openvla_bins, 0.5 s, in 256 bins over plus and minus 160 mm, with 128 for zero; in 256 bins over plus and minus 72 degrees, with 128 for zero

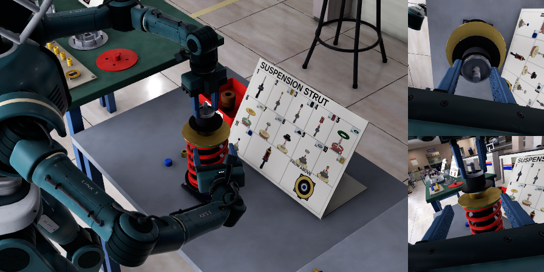R 25 39 1594, -16 -62 77, 99 -13 9, 80. L 4 -70 1674, 4 78 63, 85 -36 39, 47. Base. Camera 2022, -4 -78 -63

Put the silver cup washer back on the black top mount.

128 128 128 128 128 128 185 128 128 128 129 128 128 138 128 128 128
